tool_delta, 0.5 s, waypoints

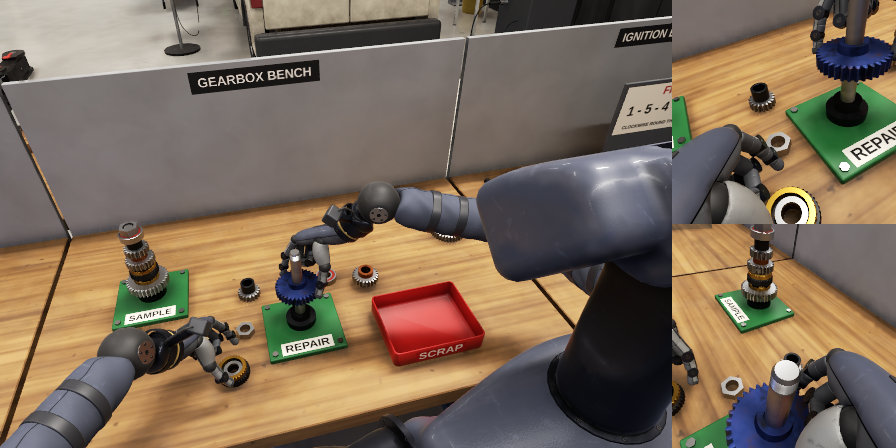R -82 617 632, -28 89 -37, -78 1 62, 52, tips 13 2 124, 12 93 125, 6 45 62, -10 42 56, -22 42 51. L -203 686 508, 47 88 4, 8 0 -100, 49, tips 15 -3 124, 15 -90 125, 7 -43 75, -10 -40 66, -22 -40 60. Camera 1572, -1 61 80, 100 2 0

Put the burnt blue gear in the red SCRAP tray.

R526500456499501499485t506542494i505460495m500499501r500500500l500500500 L500501500500500500501t500500500i500499500m500500500l501500499
